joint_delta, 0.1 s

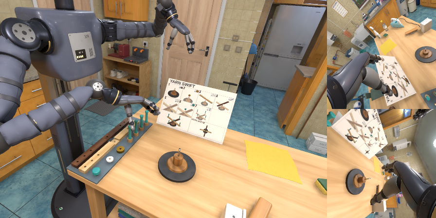R joints 29 43 -55 133 14 -56 4, 470 -68 243, 59 -3 -80, 41 87 27, 96, tips 15 -12 123, 21 106 124, 4 106 125, -13 107 122, -28 104 102. L joints 89 64 -57 122 76 -97 53, 477 262 478, 0 0 -100, -100 0 0, 96, tips 15 12 123, 21 -106 124, 4 -106 125, -13 -107 122, -28 -104 102. Torso joints 883. Base. Camera 752 -606 648, -31 81 -50, 91 40 8

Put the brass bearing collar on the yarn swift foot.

R481493490526584410592500t500500500r500500500l500500500 L499500500500499501500500 T501 B500500500
